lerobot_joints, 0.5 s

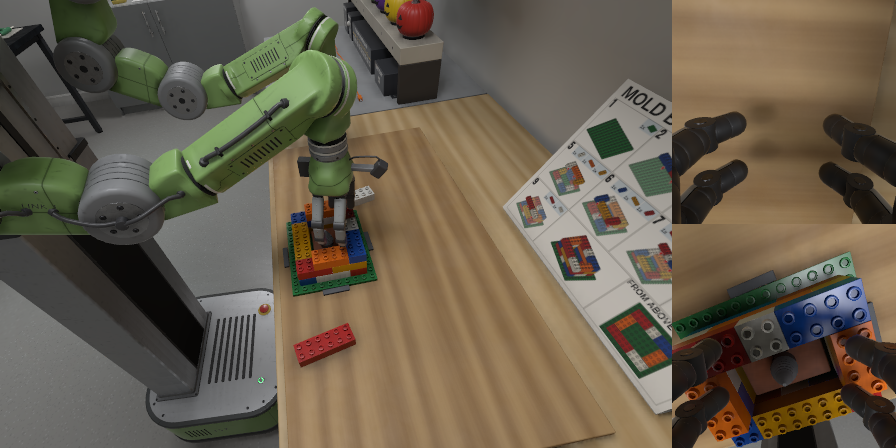R joints -14 -26 80 60 118 150 -123, 446 -110 903, -1 -1 -100, -27 -96 1, 80, tips 18 -48 147, 18 48 147, -18 48 147, -18 -47 147. L joints 2 -24 71 64 123 143 35, 457 213 869, 0 0 -100, -6 100 0, 49, tips 19 33 146, 18 -33 147, -18 -33 147, -18 33 146. Torso joints 703. Base. Camera 439 -561 1356, 1 70 -72, 99 -10 -9
{"right_j1.pos": -13.7, "right_j2.pos": -26.2, "right_j3.pos": 79.7, "right_j4.pos": 59.8, "right_j5.pos": 117.6, "right_j6.pos": 150.3, "right_j7.pos": -122.7, "right_grip.pos": 64, "right_thumb_x.pos": 18.4, "right_thumb_y.pos": -48.1, "right_thumb_z.pos": 146.8, "right_index_x.pos": 18.4, "right_index_y.pos": 48.1, "right_index_z.pos": 146.8, "right_middle_x.pos": -18.4, "right_middle_y.pos": 47.9, "right_middle_z.pos": 147.0, "right_ring_x.pos": -18.4, "right_ring_y.pos": -47.4, "right_ring_z.pos": 146.6, "left_j1.pos": 2.3, "left_j2.pos": -24.4, "left_j3.pos": 71.3, "left_j4.pos": 63.8, "left_j5.pos": 123.4, "left_j6.pos": 143.3, "left_j7.pos": 34.7, "left_grip.pos": 39, "left_thumb_x.pos": 18.8, "left_thumb_y.pos": 32.6, "left_thumb_z.pos": 146.4, "left_index_x.pos": 18.4, "left_index_y.pos": -32.7, "left_index_z.pos": 146.7, "left_middle_x.pos": -18.4, "left_middle_y.pos": -33.1, "left_middle_z.pos": 146.7, "left_ring_x.pos": -18.4, "left_ring_y.pos": 33.2, "left_ring_z.pos": 146.5, "t1.pos": 702.8, "forward.pos": 0.0, "left.pos": 0.0, "turn_left.pos": 0.0}

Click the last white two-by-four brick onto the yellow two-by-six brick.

{"right_j1.pos": -27.4, "right_j2.pos": 0.9, "right_j3.pos": 57.2, "right_j4.pos": 55.3, "right_j5.pos": 118.3, "right_j6.pos": 149.6, "right_j7.pos": -63.6, "right_grip.pos": 65, "right_thumb_x.pos": 18.4, "right_thumb_y.pos": -48.1, "right_thumb_z.pos": 147.0, "right_index_x.pos": 18.4, "right_index_y.pos": 48.4, "right_index_z.pos": 146.8, "right_middle_x.pos": -18.4, "right_middle_y.pos": 48.3, "right_middle_z.pos": 147.0, "right_ring_x.pos": -18.4, "right_ring_y.pos": -48.7, "right_ring_z.pos": 146.5, "left_j1.pos": 2.3, "left_j2.pos": -26.4, "left_j3.pos": 74.8, "left_j4.pos": 60.1, "left_j5.pos": 126.7, "left_j6.pos": 139.0, "left_j7.pos": 37.9, "left_grip.pos": 39, "left_thumb_x.pos": 18.8, "left_thumb_y.pos": 32.0, "left_thumb_z.pos": 145.7, "left_index_x.pos": 18.4, "left_index_y.pos": -32.6, "left_index_z.pos": 146.7, "left_middle_x.pos": -18.4, "left_middle_y.pos": -33.5, "left_middle_z.pos": 146.1, "left_ring_x.pos": -18.4, "left_ring_y.pos": 33.7, "left_ring_z.pos": 145.9, "t1.pos": 707.4, "forward.pos": -0.1, "left.pos": 0.1, "turn_left.pos": 0.0}
